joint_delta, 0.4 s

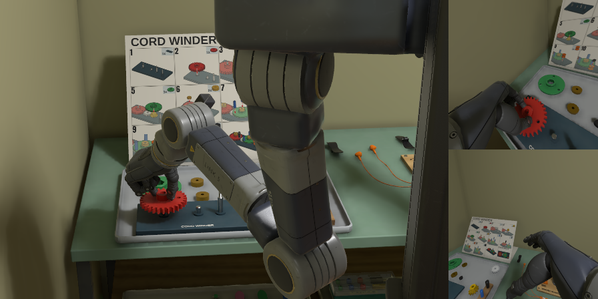R joints -4 33 -1 100 37 -73 12, 567 -12 1089, 16 68 -72, 92 15 35, 96, tips 15 -12 123, 21 106 124, 4 106 125, -13 107 122, -28 104 102. L joints -17 12 59 104 -11 -67 33, 440 460 870, 35 -10 -93, -32 -95 -1, 11, tips 16 -28 124, 15 -62 125, 7 -45 62, -10 -43 55, -22 -42 51. Torso joints 612. Base. Camera -781 150 1499, 91 14 -40, 15 -99 -1

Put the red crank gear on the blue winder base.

L493485501489505518513489t502486497i502513496m500500500r500501500l501500500 B500500500
